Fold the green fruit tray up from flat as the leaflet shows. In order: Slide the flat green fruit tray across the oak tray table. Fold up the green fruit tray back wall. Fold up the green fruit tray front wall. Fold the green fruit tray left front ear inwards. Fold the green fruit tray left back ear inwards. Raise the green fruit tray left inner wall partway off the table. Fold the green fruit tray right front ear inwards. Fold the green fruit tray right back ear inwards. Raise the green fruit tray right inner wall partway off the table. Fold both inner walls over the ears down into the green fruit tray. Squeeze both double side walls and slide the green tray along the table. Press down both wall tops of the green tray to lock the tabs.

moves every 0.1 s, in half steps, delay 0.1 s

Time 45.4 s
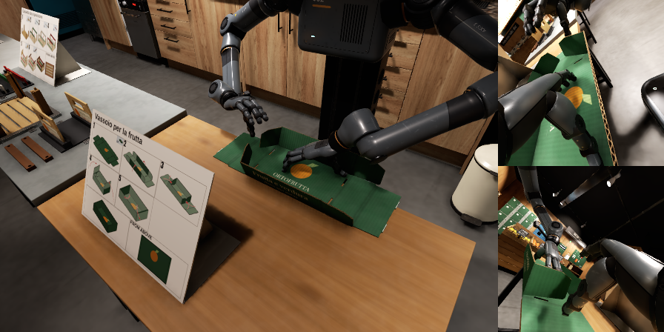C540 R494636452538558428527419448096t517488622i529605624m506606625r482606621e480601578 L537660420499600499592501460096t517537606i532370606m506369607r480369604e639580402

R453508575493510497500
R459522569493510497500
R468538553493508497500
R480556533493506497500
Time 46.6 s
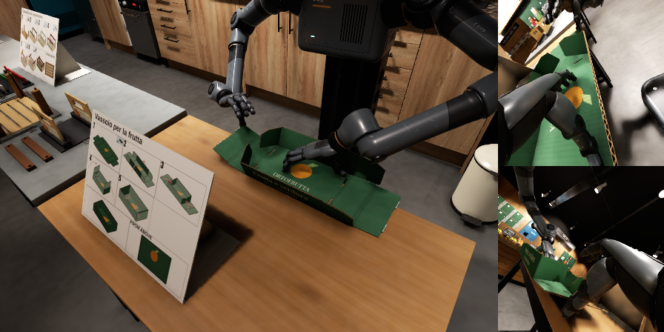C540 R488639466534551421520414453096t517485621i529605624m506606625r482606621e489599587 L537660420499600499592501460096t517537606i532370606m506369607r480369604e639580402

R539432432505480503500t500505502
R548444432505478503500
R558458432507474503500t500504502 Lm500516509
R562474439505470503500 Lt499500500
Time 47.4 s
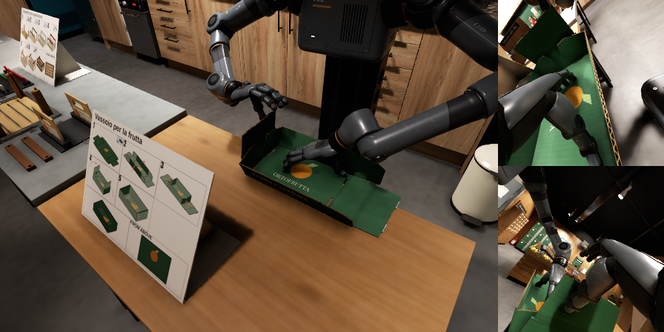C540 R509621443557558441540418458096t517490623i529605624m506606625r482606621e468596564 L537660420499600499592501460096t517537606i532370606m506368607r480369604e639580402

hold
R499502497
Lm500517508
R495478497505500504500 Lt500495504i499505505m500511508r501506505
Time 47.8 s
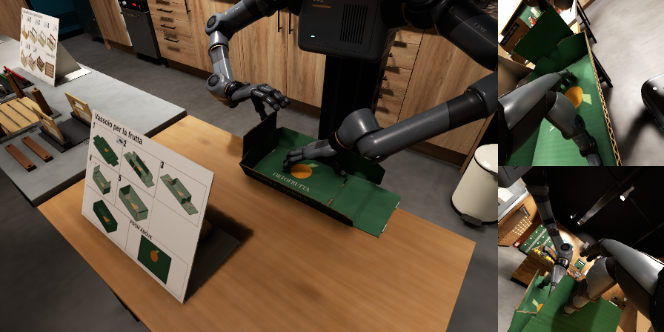C540 R510621443558558442541418459096t517488622i529605624m506606625r482606621e467597563 L537660420499600499592501460096t517537606i532370606m506368607r480369604e639580402

R488434503512500512500t500499500 Lt500492508i499511509m500513510r501512510
R487416498519498520500 Lt500488509i499512509r501513510
R498432486525496523500 Li498514510m500514510r501513509
R507460470526496525500 L508520497t500485509i498515510m500517511r502515509
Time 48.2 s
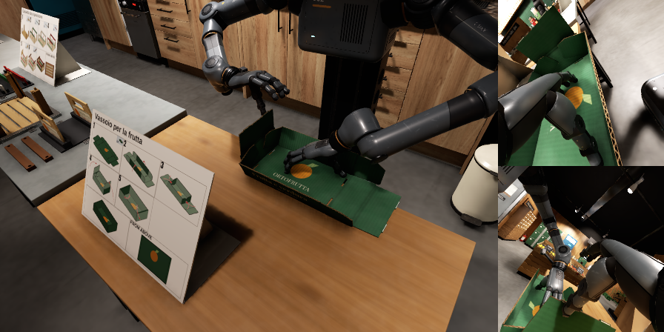C540 R508610444552567448548426453096t517487622i529605624m506606625r482606621e462584563 L537659420499600499592501460096t516534610i531374611m506369610r480377612e639580402

R515488459526498525500 L512510497t501486508i498516510m500517510r502515508
R521508455526498525500 L515502496496502485500i498516509m500518510r501509505
R525522456525496527500 L517494497m500519510r501510504
R528532460525496527500 L522480482502502496500i499511505m500517508
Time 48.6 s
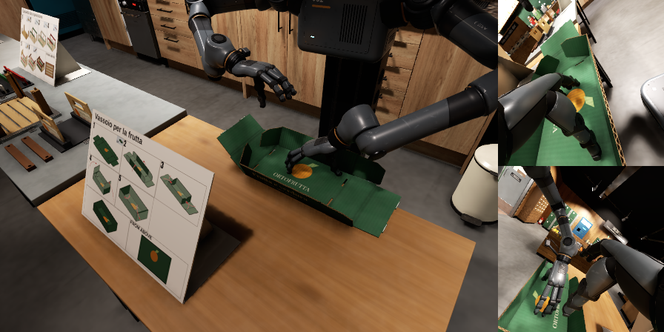C540 R511607437539585463561447442096t517487622i529605624m506606625r482606621e454569550 L537657420500600499591499460096t517521618i530384619m506376617r481387618e639578401

R526542464523498526500 L527462453509500513500t500498501m500511505
R523550469521498525500e494476413 L528450431514496527500t500497502m500505501
R521554474518498522500 L530452421514496531500t500495502m500502500
R519558478517498519500 L529458414512496535500t500497501
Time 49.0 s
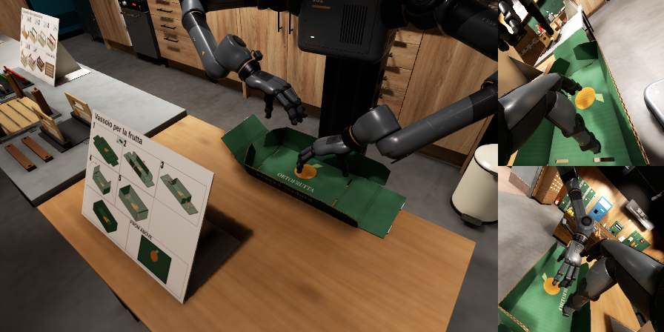C540 R516617430521596480571471436096t517487622i529605624m506606625r482606621e451562531 L542649412491599505591510461096t517517620i529394624m506392624r482393621e649576405

R516560481516498518500 L528468407512496536500t500492502i500503501m500503500
R515560483515498516500 L528478403514496535500t500498501i500499500m500501500
R517560484515498516500 L529482401514496535500
R514562484511498514500 L521486399512494535500i500499499m500499500
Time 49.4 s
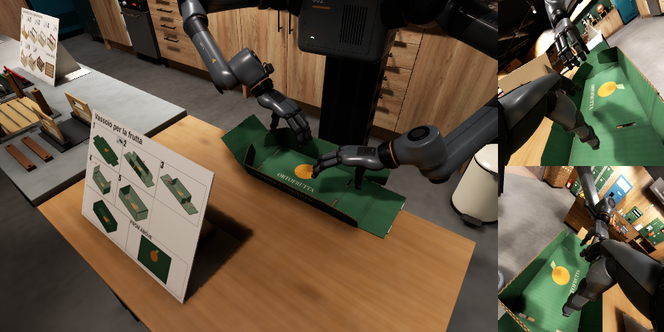C540 R519630426508599493575489435096t517487622i529605624m506606625r482606621e453560515 L547642393466593514586537465096t517510622i529396624m506395624r482393621e657581412

R510564487510498511500 L510490399512494536500
R508570493507500508500 L491492403512492535500
R504578495502500505500 L472494409510492531500t500501500
R501572498501500503500 L455498421509492528500
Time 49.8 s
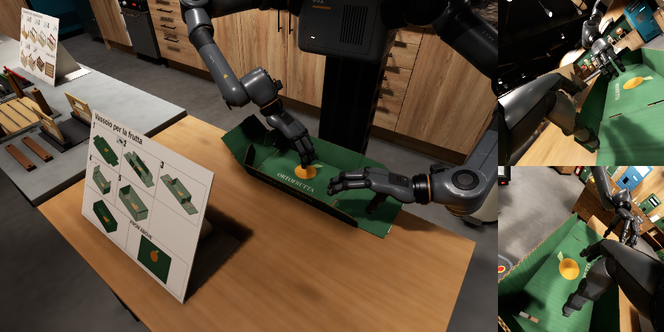C540 R521644423500600501576501435096t517487622i529605624m506606625r482606621e457562503 L549639371442579520574562474096t517512622i529398625m506394624r482393621e650593412

R500550500 L441500441510494527500
R500528500 L440502478508500521500
R501522503 L442506524505508513500
R500524504 L460506538501510507500
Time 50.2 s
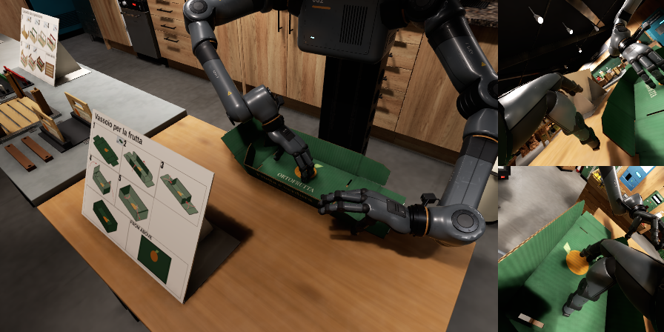C540 R522655423499600501576501435096t517487622i529605624m506605624r482606621e458569501 L537638359427564524561577481096t517513622i529399625m506394624r482393621e631602409

L482504520
Rm500501502 L497504501
R499520502m500502502
hold
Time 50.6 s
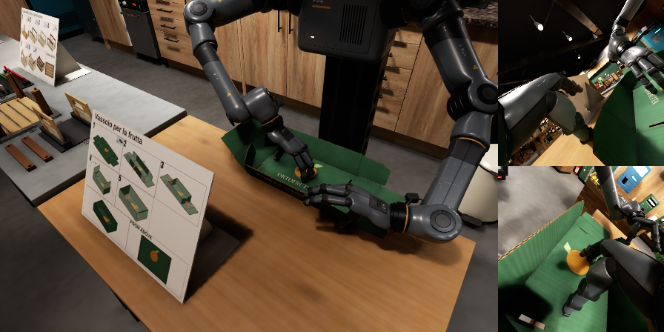C540 R522656423500600498576498435096t517487622i529605624m506605623r482606621e458570502 L532639365426562527558579478096t517513622i529399625m506394624r482393621e628604409

Rm500503502
hold
Rm500503502 L499504493
Rm500504502
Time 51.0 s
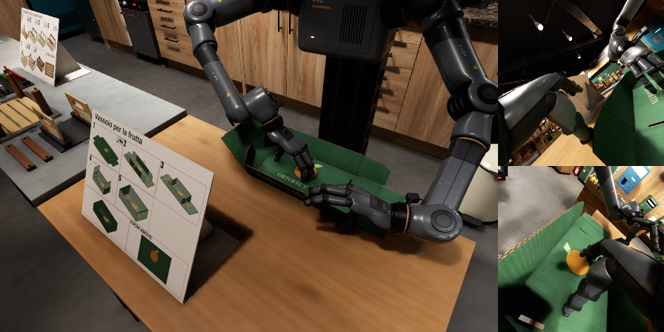C540 R522655423501600498576498435096t517487622i529605624m506605624r482606621e458571502 L532639365426562527558579478096t517513622i529399625m506394624r482393621e628604409

L498504495
Rm500505501
hold
Rm500506500 L503502499
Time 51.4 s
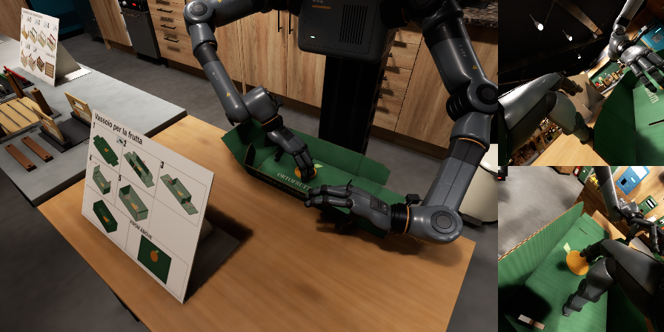C540 R522655423501600497576498435096t517488622i529605624m506605625r482606621e458571503 L532639364426562527558579478096t517513622i529399625m506394624r482393621e628604409

L521504512
L542506529502502501500
Rm500506500 L547502540502504501500
L540496547500506500500
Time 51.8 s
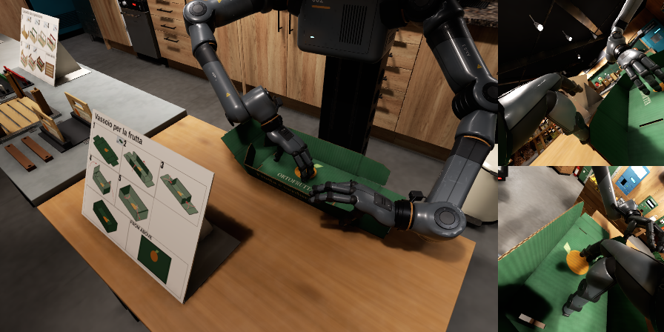C540 R521655423501600497576497435096t517487622i529605624m506606625r482606621e458571503 L536639368426562528558579478096t517512622i529399625m506394624r482393621e634604411

L524494553500510500500
Rm500507500 L508494557502510501500
L492496558502510501500
Rm500507500 L481498555502510501500
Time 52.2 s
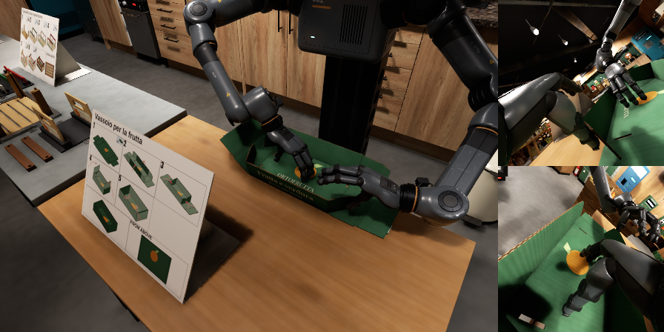C540 R522655423501600498576498435096t517487622i529605624m506606625r482606621e458571503 L542637380428562532556579474096t517512622i529399625m506394624r482393621e645603415

L466500548501510498500
Rm500508500 L454502540501510498500
L445506527502510501500
L447508515502508501500
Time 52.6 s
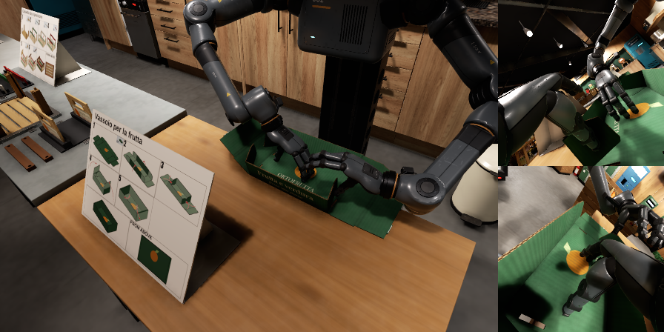C540 R522655423501600498576498435096t517487622i529605624m506606625r482606621e458571503 L536637392431562537555578470096t516513622i529399625m506394624r482393621e644604415

L465504503
Rm500508500 Lt501498500
hold
Rm500508500 L508502493
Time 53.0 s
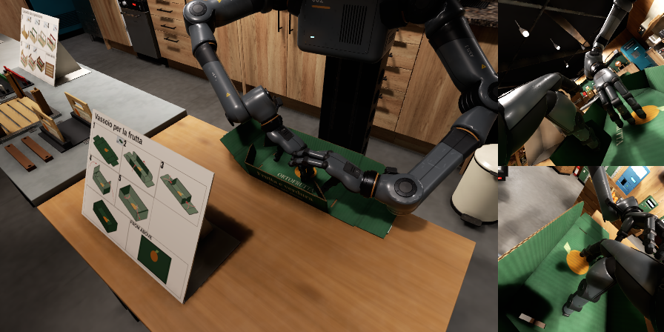C540 R521655423501600498576498435096t517487622i529605624m506606625r482606621e458571503 L528637394432562540554578469096t517514622i529399625m506394624r482393621e639605414

L543498480500496500500
L579494469500490500500t499498500
Rm500508499 L599496467502488501500t499499500
L602500471502488501500t499500500
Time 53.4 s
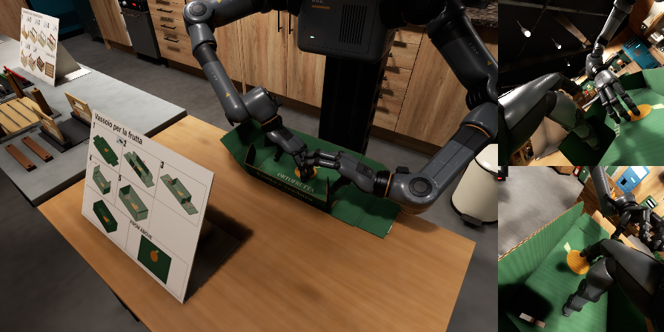C540 R521655423501600497576497435096t517487622i529605624m506606625r482606621e458571503 L537636391431562537555578470096t518512621i529399625m506394624r482393621e645603416

L602504475502486501500t500501501
Rm500505500 L602504486500486500500
L598506504500488500500
Rm500504501 L593508524500488500500
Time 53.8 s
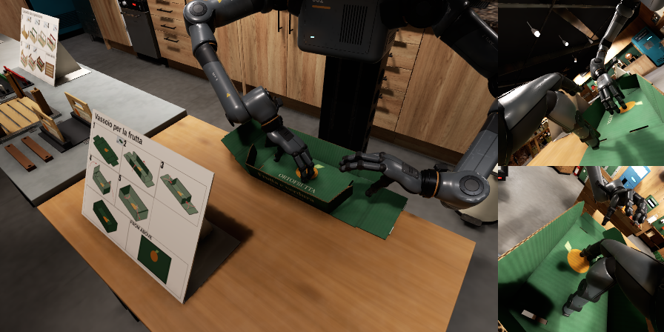C540 R522656423501600498576498435096t517487622i529605624m506610624r482606621e458571502 L559636386427562529557579476096t517511622i529399625m506394624r482393621e661597423

Rm500503501 L582508546502488501500
Rm500503501 L571508560502488501500
Rm500502501 L554510568502490501500
L531512566500490500500
